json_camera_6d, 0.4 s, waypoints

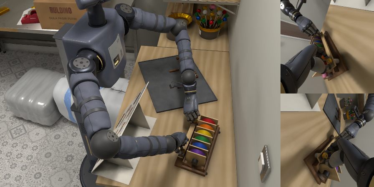R 193 263 1289, 48 65 58, 7 -69 72, 10, tips 14 28 124, 16 61 124, 7 44 69, -10 40 61, -21 40 56. L 277 134 1419, 45 75 49, 39 -65 65, 8, tips 15 -31 124, 16 -65 125, 7 -44 69, -9 -41 61, -21 -40 56. Base. Camera 1170, -4 -72 -69
{"right": {"position": [0.193, 0.263, 1.289], "rotation": [-0.873, 0.309, 0.376, 0.066, -0.691, 0.720], "gripper": 0.010, "thumb": [0.014, 0.028, 0.124], "index": [0.016, 0.061, 0.124], "middle": [0.007, 0.044, 0.069], "ring": [-0.010, 0.040, 0.061], "little": [-0.021, 0.040, 0.056]}, "left": {"position": [0.277, 0.134, 1.419], "rotation": [-0.803, 0.099, 0.587, 0.393, -0.653, 0.648], "gripper": 0.008, "thumb": [0.015, -0.031, 0.124], "index": [0.016, -0.065, 0.125], "middle": [0.007, -0.044, 0.069], "ring": [-0.009, -0.041, 0.061], "little": [-0.021, -0.040, 0.056]}, "base": [0.000, 0.000, 0.000]}

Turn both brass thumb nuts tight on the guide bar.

{"right": {"position": [0.193, 0.261, 1.290], "rotation": [-0.823, 0.139, 0.550, 0.332, -0.669, 0.665], "gripper": 0.000, "thumb": [0.018, 0.050, 0.117], "index": [0.019, 0.044, 0.118], "middle": [0.007, 0.044, 0.065], "ring": [-0.010, 0.041, 0.058], "little": [-0.021, 0.041, 0.053]}, "left": {"position": [0.277, 0.133, 1.419], "rotation": [-0.721, -0.013, 0.693, 0.566, -0.588, 0.578], "gripper": 0.000, "thumb": [0.016, -0.038, 0.122], "index": [0.016, -0.056, 0.123], "middle": [0.007, -0.044, 0.065], "ring": [-0.010, -0.041, 0.057], "little": [-0.021, -0.041, 0.052]}, "base": [0.000, 0.000, 0.000]}
